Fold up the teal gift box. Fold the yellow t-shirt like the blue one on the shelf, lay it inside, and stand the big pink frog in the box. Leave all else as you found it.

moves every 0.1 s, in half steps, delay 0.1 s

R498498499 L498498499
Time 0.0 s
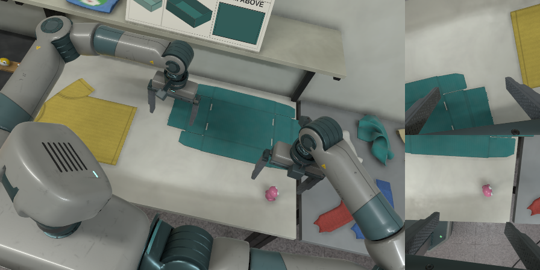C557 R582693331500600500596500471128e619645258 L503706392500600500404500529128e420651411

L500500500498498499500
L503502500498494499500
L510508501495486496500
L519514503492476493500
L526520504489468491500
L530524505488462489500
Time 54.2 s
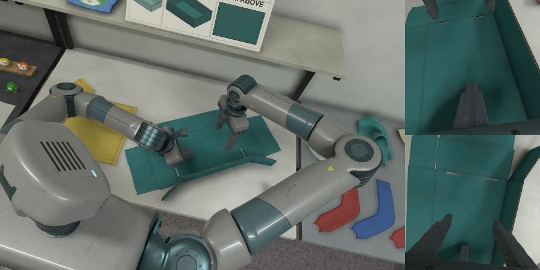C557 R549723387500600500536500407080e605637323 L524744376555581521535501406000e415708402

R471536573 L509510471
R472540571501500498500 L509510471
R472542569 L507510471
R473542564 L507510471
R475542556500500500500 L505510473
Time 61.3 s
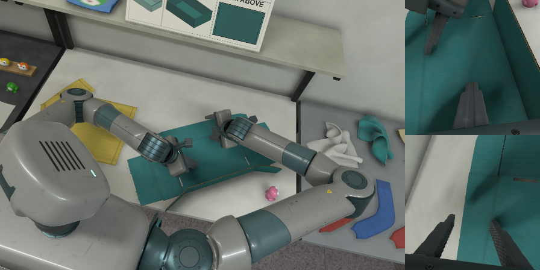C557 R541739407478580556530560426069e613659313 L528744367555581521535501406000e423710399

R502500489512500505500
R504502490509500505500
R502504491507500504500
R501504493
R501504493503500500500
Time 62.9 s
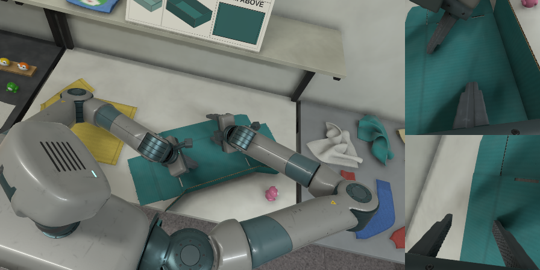C557 R542737406475575561528566430079e615662307 L528744367555581521535500406000e423710399

R495512506459500483500e458438591
R495512506458500482500
R495512506458500482500
R496514505456502483500
R498514506456502483500
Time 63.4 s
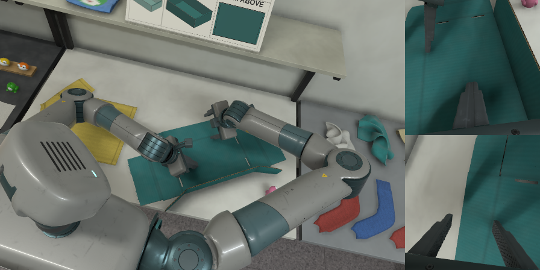C557 R541739408485591538534541416079e607651324 L528744367555581521535500406000e423710399

R496514505458500482500
R496514505459500483500
R496512505463500484500
R496512505471500488500
R497510503479500490500
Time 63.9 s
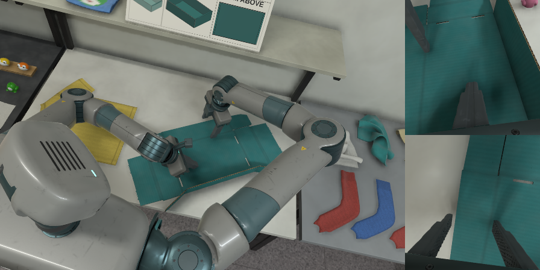C557 R541742409497600508537509407079e594646342 L528744367555581521535500406000e423710399

R497510500487500494500
R498510499
R498510499
R500510500
R500510500
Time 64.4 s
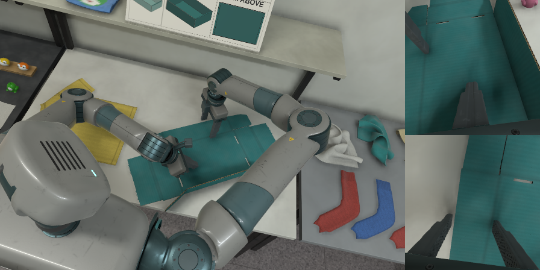C557 R540745409501600498537498407079e588647348 L528744367555581521535500406000e423710399

R498510499e495504506
R498510499e495504506
R498510499e495506506
R498510499500500500500e496506505
hold
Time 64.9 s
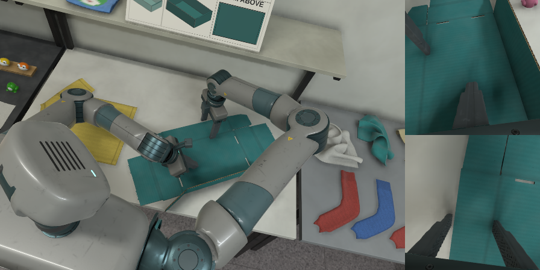C557 R540746410501600498537497407079e588648348 L528744367555581521535500406000e423710399

hold
hold
R498508499502500501494
R500508497502502501500
R500508497
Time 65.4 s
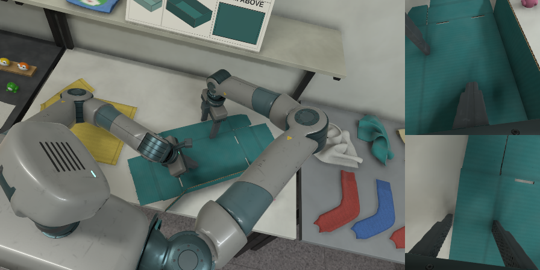C557 R540746409502600497537497407075e587647349 L528744367555581521535500406000e423710399

R501510496502502501494
hold
R501510493502502501496
hold
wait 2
R500510494500502500506
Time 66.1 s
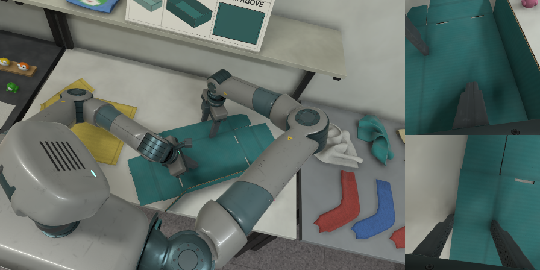C557 R540746410501600497537497407072e588647348 L528744367555581521535500406000e423710399

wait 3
R501508493503502500500
R501508493504502501500
hold
R501508493503502503500
R500508494503502503500
hold
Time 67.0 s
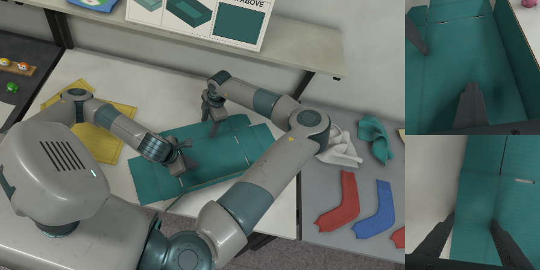C557 R540746410501600499537499407072e588647348 L528744367555581521535500406000e423710399

R500508494506502502500
hold
R500508494506502502500
R501508493
R501508493503502503500
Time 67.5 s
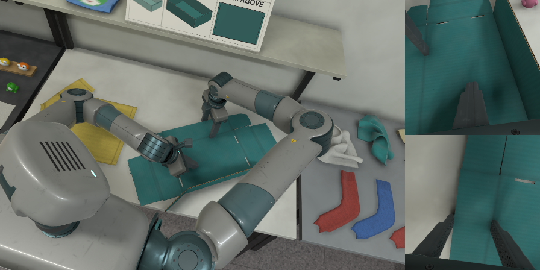C557 R540746410500600502537502407072e590647346 L528744367555581521535500406000e423710399

R501508493503502503500
R501506493506502502500
R501506493506502502500
R501506493507502504500
R500506494507502504500
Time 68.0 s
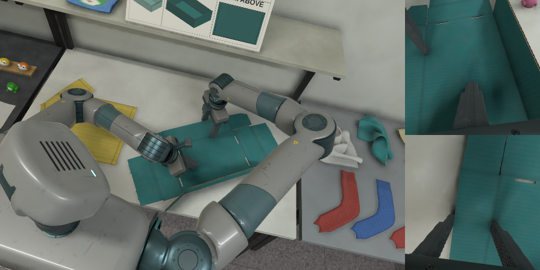C557 R540745410499600505537505407072e591647345 L528744367555581521535500406000e423710399

R500504494509502505500
R501504493512502505500
R501502493513502506500
R501502493513502506500
R501502493513502506500
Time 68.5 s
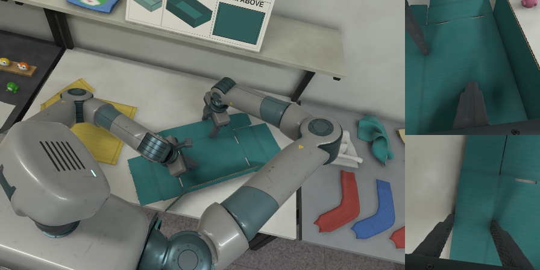C557 R540745409496599512536513408071e595647341 L528744367555581521535500406000e423710399

R501502493510502506500
R501504493509500505500
R500504494507500504500
hold
R500506494
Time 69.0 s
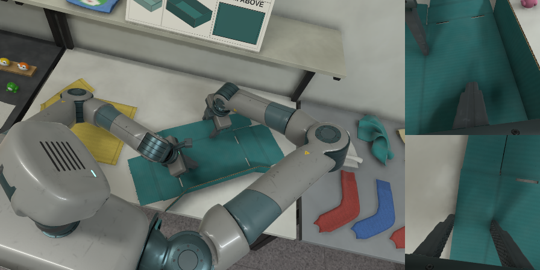C557 R541744409493598519535520409070e598648337 L528744367555581521535500406000e423710399

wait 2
R500506494503500503504
hold
R501506493507500504500
R501504493509500505500
R501504493513500506500
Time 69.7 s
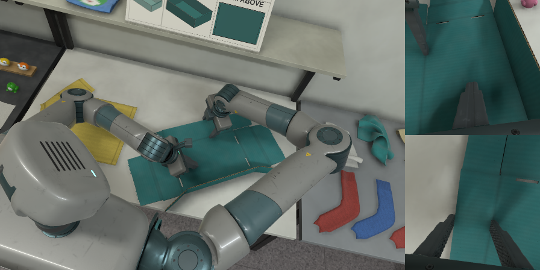C557 R541744409493598521535522409070e599648336 L528744367555581521535500406000e423710399

R502502491515500508500
R502502491518500507500
R501502490519500509500
R501502490519500509500
R502502489519500509500
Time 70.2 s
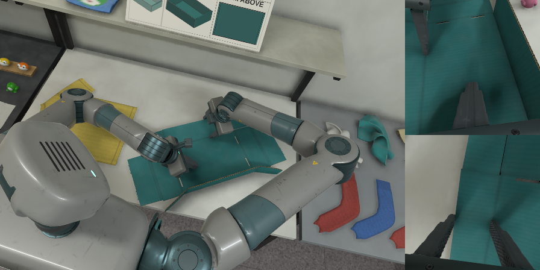C557 R541742409489594532534534412069e603650330 L528744367555581521535500406000e423710399

R502502489519500509500
R502502489519500509500e524518460
R502502489518500507500e523518462
R502502489518500507500
R502504489518500507500
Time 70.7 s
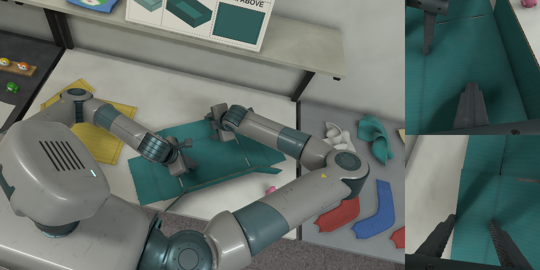C557 R541741408484588545532548418068e609653321 L528744367555581521535500406000e423710399

R503502487519498509500
R503502487516498509500
R502502486516498509500
R502504486515500508500
R502502489516500506500
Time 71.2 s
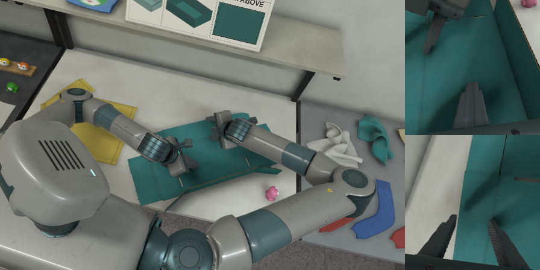C557 R541740407478579557529561426063e613659312 L528744367555581521535500406000e422710399

R501502490512500505500
R501502490510500504500
hold
R499506492502500501500
R501506493
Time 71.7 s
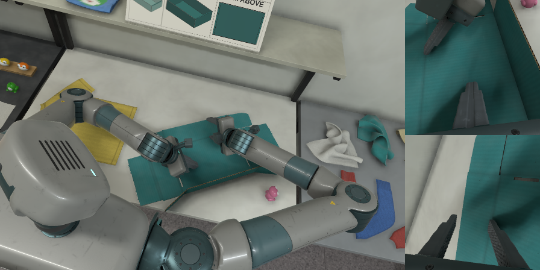C557 R542739406475571566526570433062e616664305 L528744367555581521535500406000e422710399

hold
hold
R500498494
R498488496
R498480499493500499500
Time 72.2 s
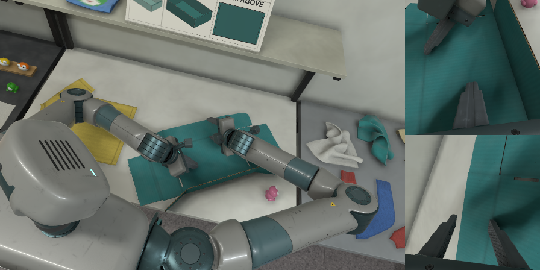C557 R542738406475571566526570434063e616664304 L528744367555581521535500406000e422710399

R497474503488500495500
R496482505478500492500
R495494503468500488500
R496504505461500484500
R496506502461500484500
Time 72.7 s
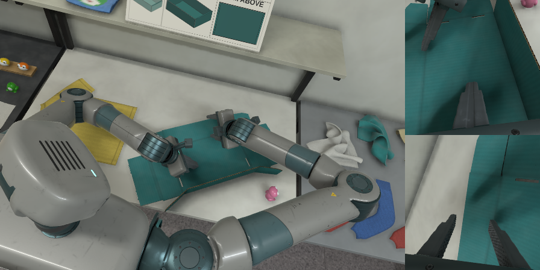C557 R542736406479581555529559425064e614657310 L528744367555581521535500406000e422710399

R496504502471500488500e466454563
hold
hold
hold
hold
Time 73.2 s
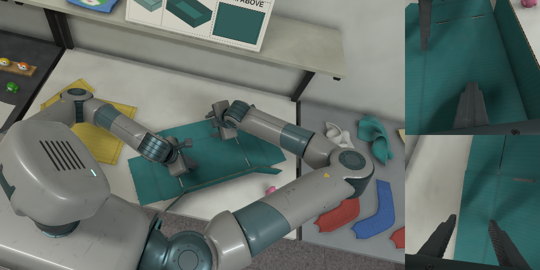C557 R541737406484590541532544416064e608649321 L528744367555581521535500406000e423710399

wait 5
R497504503487500494532
R496508505472500489500
R495508509461500484500
R493508508456500483500
R495510506456502483500
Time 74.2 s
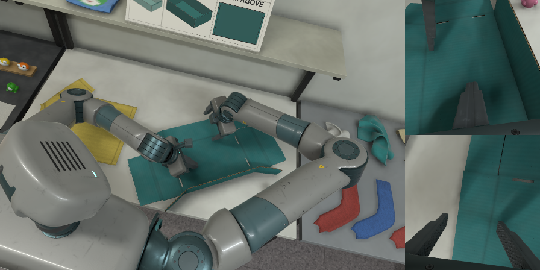C557 R541738407489595530534532412096e604646329 L528744367555581521535500406000e423710399

R495514503456502483500
R497522500461500484500
R498528496465500485500
R500526494472500489500
R500520494481500491500
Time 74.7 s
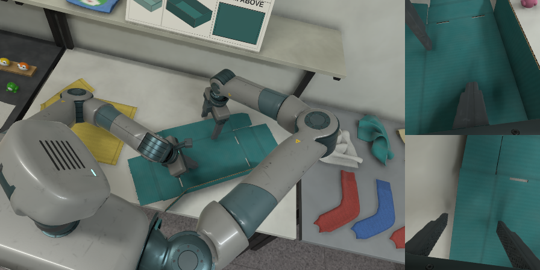C557 R541742408500600500536500407096e590644346 L528744367555581520535500406000e423710399

R500510494488500495500
R501504493
R502500491
R504500493
R504500493
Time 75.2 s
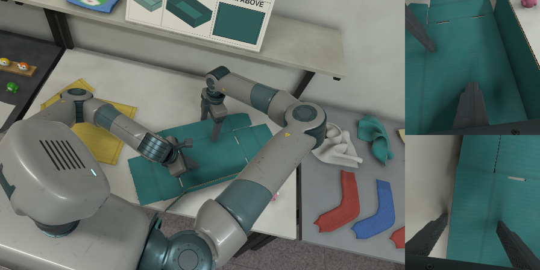C557 R541744407504599490535489407096e586646350 L528744367555581521535500406000e423710399

R501498493
R501496493
R500494494
R501494496
R500492497
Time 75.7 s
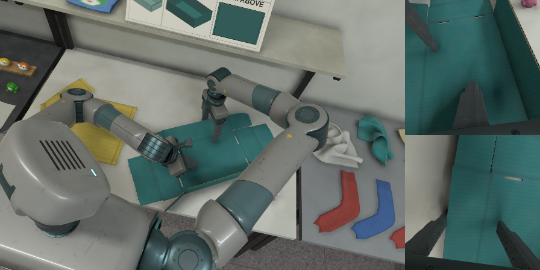C557 R541744406504599490535490407097e587645349 L528744367555581521535500406000e423710399

R500488494
R501486493
R501482490
R502482489
R503480487
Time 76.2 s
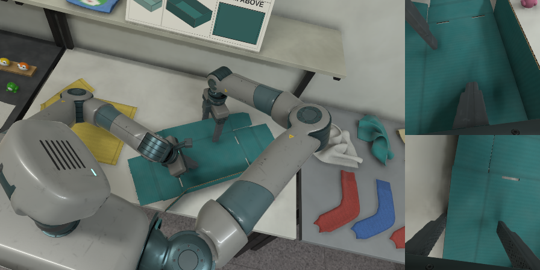C557 R542742405504599491535490407097e588644348 L528744367555581520535500406000e423710399

R503482487e504484493
R505482486e504484493
R503484484e504486493
R503484484500500500500e509494489
R503486481502500501500
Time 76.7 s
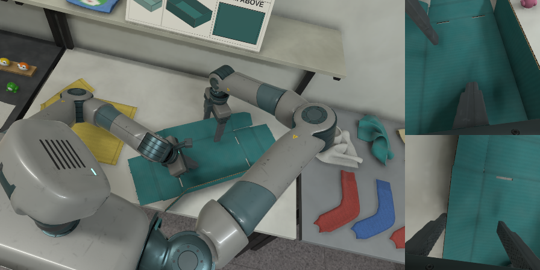C557 R543738403504600491535490407098e589641346 L528744366555581520534500406000e423710399

R503486481503500500500
R504488480504498501500
R503488479
R503490479503498503500
R503492479503500503500
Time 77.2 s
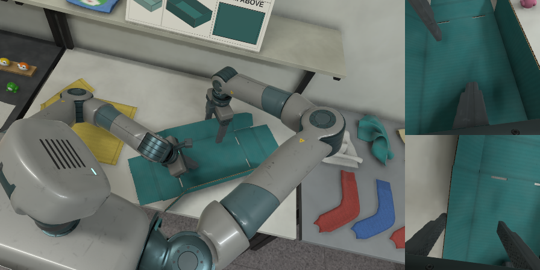C557 R544736400503600494535494407098e592639342 L528744366556581520534500406000e423710399

R503494479503500503500
R504496480502498501500
R502498483
hold
R499502489
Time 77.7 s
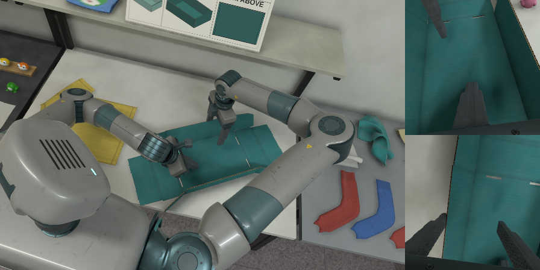C557 R545734398501600498535498406098e596638338 L528744366556581520534500406000e423710399

hold
hold
hold
R499500489500500500500
R503496484503500503500
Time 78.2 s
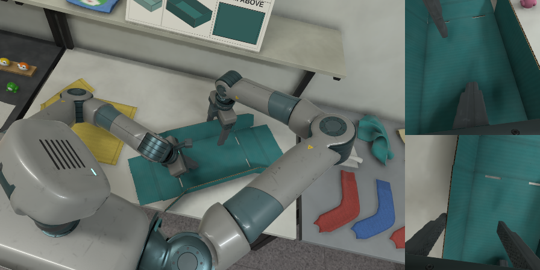C557 R545734397501600498535498406098e596638337 L528744366556581520534500406000e423710399

R506492478503500503500
R508492473502500501500
R508492470500500500500
R509492468
R509494468
